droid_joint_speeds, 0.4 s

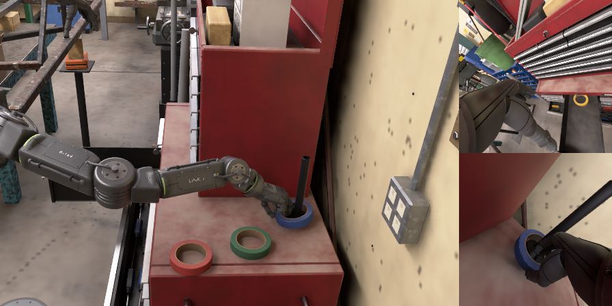R joints 51 69 -41 50 50 -44 30, 541 -726 181, 16 -16 -97, 69 -69 23, 18, tips 13 25 103, 20 56 105, 6 56 105, -8 35 51, -18 34 46. L joints 165 2 -116 81 132 -77 65, 405 -73 567, 0 0 -100, -100 0 0, 81, tips 13 10 103, 18 -89 104, 3 -90 105, -11 -90 102, -24 -88 86. Torso joints 732. Camera -353 -1263 955, 68 54 -50, 65 -76 5

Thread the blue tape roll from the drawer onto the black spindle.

[0.00, 0.00, 0.00, 0.00, 0.00, 0.00, 0.00, 0.81, 0.000, -0.001, 0.002, 0.000, 0.000, 0.001, 0.000, -0.001, 0.001, 0.000, 0.000, 0.000, 0.000, 0.000, 0.000, 0.00, 0.00, 0.00, 0.00, 0.00, 0.00, 0.00, 0.00, 0.000, 0.000, 0.000, 0.000, 0.000, 0.000, 0.000, 0.000, 0.000, 0.000, 0.000, 0.000, 0.000, 0.000, 0.000, 0.000]
